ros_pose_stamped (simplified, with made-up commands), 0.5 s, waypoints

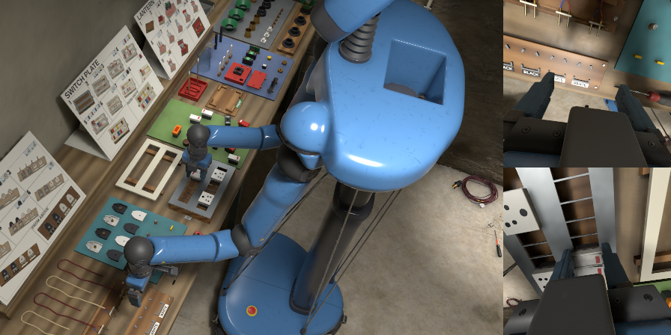R 420 -30 56, 0 0 -100, 100 -7 0, 43. L 405 456 128, 0 0 -100, 0 -100 0, 94. Base. Camera 84 985 1508, 9 -61 -79, -95 -28 11
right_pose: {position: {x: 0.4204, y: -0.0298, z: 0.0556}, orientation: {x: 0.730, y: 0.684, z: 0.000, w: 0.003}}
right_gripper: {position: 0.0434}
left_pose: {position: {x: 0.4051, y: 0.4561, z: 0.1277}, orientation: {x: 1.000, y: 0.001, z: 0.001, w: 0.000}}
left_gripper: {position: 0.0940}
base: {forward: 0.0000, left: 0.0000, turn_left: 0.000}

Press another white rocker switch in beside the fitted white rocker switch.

right_pose: {position: {x: 0.4206, y: -0.0296, z: 0.0553}, orientation: {x: 0.730, y: 0.684, z: 0.000, w: 0.002}}
right_gripper: {position: 0.0584}
left_pose: {position: {x: 0.4048, y: 0.4558, z: 0.1280}, orientation: {x: 1.000, y: 0.001, z: 0.001, w: 0.000}}
base: {forward: 0.0001, left: 0.0002, turn_left: 0.000}
